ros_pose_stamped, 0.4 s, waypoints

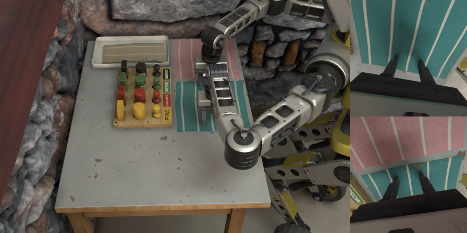R 426 138 15, 0 0 -100, -82 -57 0, 50. L 326 289 16, 0 0 -100, -83 -56 0, 51. Base. Camera -52 1102 1004, 37 -57 -74, -84 -54 0
right_pose: {position: {x: 0.4265, y: 0.1384, z: 0.0150}, orientation: {x: 0.885, y: -0.465, z: 0.001, w: 0.000}}
right_gripper: {position: 0.0504}
left_pose: {position: {x: 0.3257, y: 0.2889, z: 0.0156}, orientation: {x: 0.884, y: -0.467, z: 0.000, w: 0.002}}
left_gripper: {position: 0.0507}
base: {forward: 0.0000, left: 0.0000, turn_left: 0.000}

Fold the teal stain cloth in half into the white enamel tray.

right_pose: {position: {x: 0.4264, y: 0.1383, z: 0.0111}, orientation: {x: 0.885, y: -0.465, z: 0.002, w: 0.000}}
left_pose: {position: {x: 0.3257, y: 0.2889, z: 0.0095}, orientation: {x: 0.884, y: -0.467, z: 0.000, w: 0.002}}
